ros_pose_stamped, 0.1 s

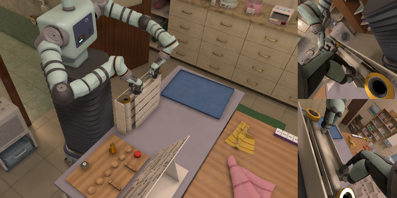R 449 -152 1097, -1 0 -100, 97 23 -1, 12, tips 13 21 104, 12 56 105, 6 36 54. L 490 16 1098, 0 0 -100, 40 92 0, 12, tips 12 -22 104, 12 -56 105, 6 -37 54. Base. Camera 821 -1034 1968, -23 68 -69, 93 36 4
right_pose: {position: {x: 0.4493, y: -0.1522, z: 1.0970}, orientation: {x: -0.620, y: -0.784, z: 0.004, w: 0.004}}
right_gripper: {position: 0.0120}
right_thumb: {thumb_x: 0.0127, thumb_y: 0.0214, thumb_z: 0.1040}
right_index: {index_x: 0.0125, index_y: 0.0556, index_z: 0.1049}
right_middle: {middle_x: 0.0058, middle_y: 0.0364, middle_z: 0.0543}
left_pose: {position: {x: 0.4905, y: 0.0155, z: 1.0983}, orientation: {x: 0.206, y: 0.979, z: 0.001, w: 0.001}}
left_gripper: {position: 0.0120}
left_thumb: {thumb_x: 0.0124, thumb_y: -0.0216, thumb_z: 0.1044}
left_index: {index_x: 0.0124, index_y: -0.0556, index_z: 0.1054}
left_middle: {middle_x: 0.0057, middle_y: -0.0367, middle_z: 0.0541}
base: {forward: 0.0000, left: 0.0000, turn_left: 0.000}

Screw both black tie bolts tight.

right_pose: {position: {x: 0.4496, y: -0.1511, z: 1.0971}, orientation: {x: -0.783, y: -0.622, z: 0.004, w: 0.001}}
right_gripper: {position: 0.0000}
right_thumb: {thumb_x: 0.0138, thumb_y: 0.0311, thumb_z: 0.1016}
right_index: {index_x: 0.0139, index_y: 0.0458, index_z: 0.1024}
right_middle: {middle_x: 0.0058, middle_y: 0.0369, middle_z: 0.0532}
left_pose: {position: {x: 0.4906, y: 0.0144, z: 1.0987}, orientation: {x: 0.423, y: 0.906, z: 0.001, w: 0.000}}
left_gripper: {position: 0.0000}
left_thumb: {thumb_x: 0.0134, thumb_y: -0.0325, thumb_z: 0.1018}
left_index: {index_x: 0.0141, index_y: -0.0434, index_z: 0.1021}
left_middle: {middle_x: 0.0057, middle_y: -0.0372, middle_z: 0.0535}
base: {forward: 0.0000, left: 0.0001, turn_left: 0.000}
